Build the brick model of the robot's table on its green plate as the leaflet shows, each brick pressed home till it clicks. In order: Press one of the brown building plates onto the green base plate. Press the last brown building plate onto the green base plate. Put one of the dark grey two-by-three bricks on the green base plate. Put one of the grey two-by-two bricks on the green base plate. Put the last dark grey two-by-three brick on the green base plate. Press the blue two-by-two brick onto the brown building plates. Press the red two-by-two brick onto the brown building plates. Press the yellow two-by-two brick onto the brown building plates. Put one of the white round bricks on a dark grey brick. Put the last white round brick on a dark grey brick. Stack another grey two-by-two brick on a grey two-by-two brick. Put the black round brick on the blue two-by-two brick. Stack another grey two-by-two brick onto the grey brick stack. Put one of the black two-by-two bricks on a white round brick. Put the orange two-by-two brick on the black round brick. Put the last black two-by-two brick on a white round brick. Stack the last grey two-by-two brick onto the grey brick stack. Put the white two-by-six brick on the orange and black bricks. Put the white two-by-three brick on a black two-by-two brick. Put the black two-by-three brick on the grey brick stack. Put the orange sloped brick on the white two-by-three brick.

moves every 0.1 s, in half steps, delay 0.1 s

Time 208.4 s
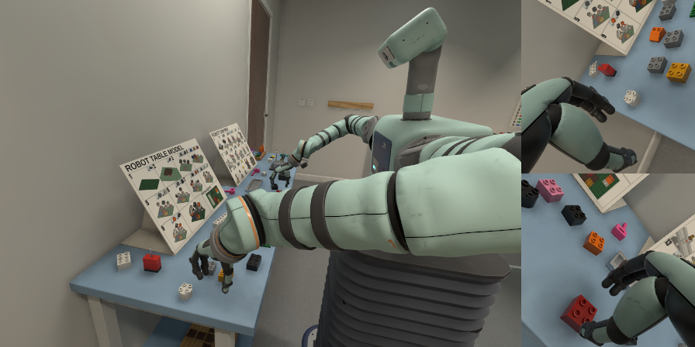C519 R530605515500600500401500511046t513510604i517568605m503569605e614533546 L483586343500600500579501439046t513490604i518431605m503432605e554511287

hold
hold
hold
R501506502
R503518503501498502500
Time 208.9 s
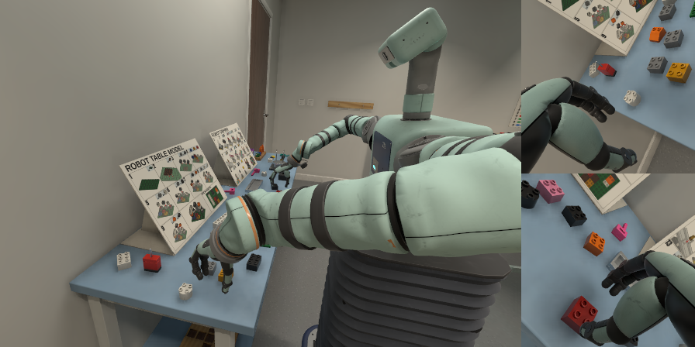C519 R529605514500600500401500511046t513510604i517568605m503569605e614534546 L483586343500600500579501439046t513490604i518431605m503432605e554511287

R501528502
R501534502500500500500
R503530500
R502520499
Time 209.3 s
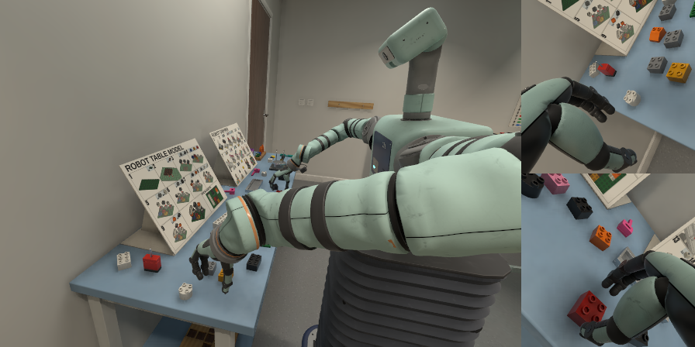C519 R529611515500600500401500510046t513510604i517568605m503569605e613539545 L483586343500600500579501439046t513490604i518431605m503432605e554511287

R502508499
hold
hold
Rt500504500i500497500m501497500
Rt500506500i500495500m501495500
